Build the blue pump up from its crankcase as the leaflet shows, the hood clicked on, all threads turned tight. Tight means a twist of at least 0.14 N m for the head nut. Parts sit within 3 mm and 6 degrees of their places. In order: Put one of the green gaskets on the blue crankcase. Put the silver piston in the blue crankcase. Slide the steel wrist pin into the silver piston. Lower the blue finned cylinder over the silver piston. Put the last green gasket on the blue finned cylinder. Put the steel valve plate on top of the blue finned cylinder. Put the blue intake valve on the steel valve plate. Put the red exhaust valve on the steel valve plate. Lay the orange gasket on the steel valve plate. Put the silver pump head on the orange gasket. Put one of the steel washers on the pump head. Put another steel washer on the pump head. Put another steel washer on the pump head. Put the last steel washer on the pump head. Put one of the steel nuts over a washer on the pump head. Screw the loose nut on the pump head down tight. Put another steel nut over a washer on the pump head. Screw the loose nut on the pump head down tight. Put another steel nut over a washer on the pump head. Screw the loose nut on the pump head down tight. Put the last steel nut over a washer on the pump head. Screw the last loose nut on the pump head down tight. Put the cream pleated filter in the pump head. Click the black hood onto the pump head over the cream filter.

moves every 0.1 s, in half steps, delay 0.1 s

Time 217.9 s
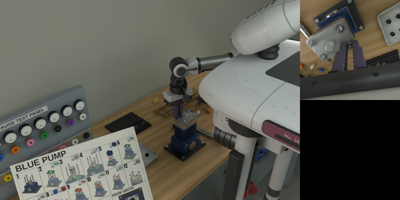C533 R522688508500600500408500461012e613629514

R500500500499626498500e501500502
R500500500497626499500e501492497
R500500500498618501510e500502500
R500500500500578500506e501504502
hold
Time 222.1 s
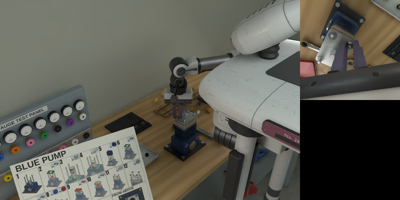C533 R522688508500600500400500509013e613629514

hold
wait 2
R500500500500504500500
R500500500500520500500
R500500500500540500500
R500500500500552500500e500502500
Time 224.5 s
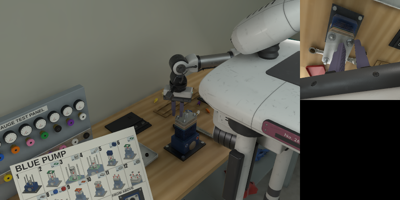C533 R522684508500600499403500524020e613628514

R470434535500472500500
R450452557500464500500
R438492571500460500500e438522548
R435532573500458500500
R438562571500458500500
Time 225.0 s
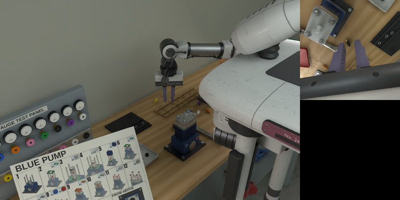C533 R512674519500600499400500496020e603627519

R441574567503458501500
R445582562503458501500
R447584559501458502500
R449586558501460502500
R449586558501460502503
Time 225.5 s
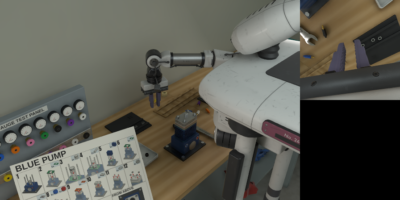C533 R497692536500600499408500461020e589639530

R447588559503458501500
R449586558503458501500
R456578551501464502500
R464568541501470502500
R478552525501480502500
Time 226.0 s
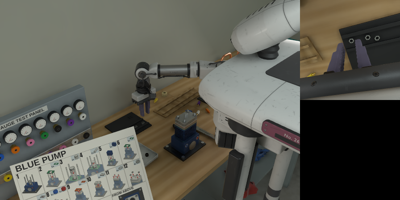C533 R485712550500600499426500433023e576652535

R488536512503488501500
R497520502
hold
hold
hold
R499508503500504500500
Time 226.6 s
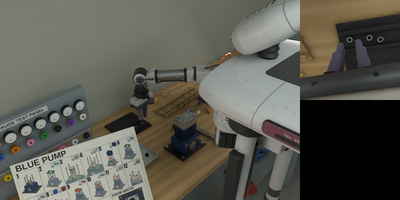C533 R483719552500600500432500427023e572656535

R499518503500508500500
R499530503500512500500
R499536503500514500500
R501532502
R500522500
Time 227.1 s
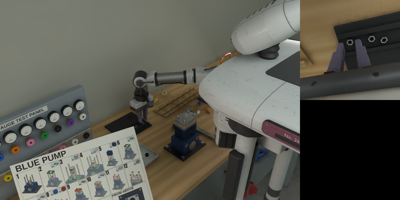C533 R483724553500600500426500432023e572658536

R500510500
hold
hold
R500500500500500500486
hold
hold
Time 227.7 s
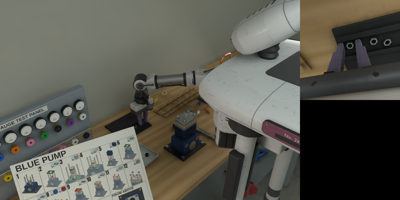C533 R483727553500600500425500433023e572660536

hold
hold
hold
R500488500
R503474498500498500500
R514456492500482500500e515482498
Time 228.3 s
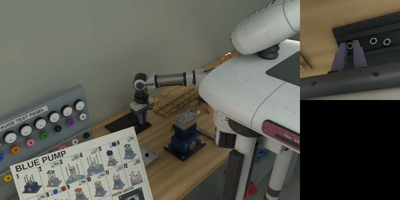C533 R482726553500600500425500433014e572660536

R524444483500464500500e530478495
R539438471498446501500e542474493
R549436465500436500500e556470489
R556442461500432500500e557474486
R556442461499430498500e556474484
